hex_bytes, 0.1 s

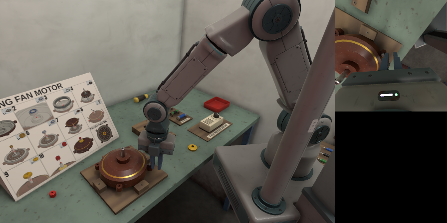R -12 526 536, 0 100 0, 98 0 -19, 12. Camera 590, 3 51 86, 100 -5 0

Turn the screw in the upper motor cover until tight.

8137E0801800800801E31
